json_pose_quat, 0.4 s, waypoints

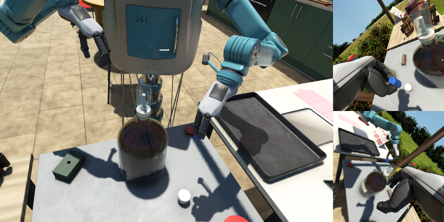R 354 -164 396, 0 0 -100, 60 80 0, 55, tips 15 11 124, 21 82 125, 4 82 125. L 522 147 291, 0 -1 -100, -84 55 -1, 20, tips 15 -28 125, 21 -64 126, 4 -63 125. Base. Camera 886 0 671, -75 9 -66, 4 100 9
{"right": {"position": [0.354, -0.164, 0.396], "rotation": [0.000, -0.317, -0.948, 0.000], "gripper": 0.055, "thumb": [0.015, 0.011, 0.124], "index": [0.021, 0.082, 0.125], "middle": [0.004, 0.082, 0.125]}, "left": {"position": [0.522, 0.147, 0.291], "rotation": [0.000, 0.475, -0.880, 0.005], "gripper": 0.020, "thumb": [0.015, -0.028, 0.125], "index": [0.021, -0.064, 0.126], "middle": [0.004, -0.063, 0.125]}, "base": [0.000, 0.000, 0.000]}

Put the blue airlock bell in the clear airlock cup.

{"right": {"gripper": 0.056}, "left": {"position": [0.489, 0.057, 0.411], "rotation": [0.005, 0.343, -0.939, 0.003], "gripper": 0.018, "thumb": [0.016, -0.030, 0.124], "index": [0.021, -0.062, 0.125], "middle": [0.004, -0.062, 0.125]}}
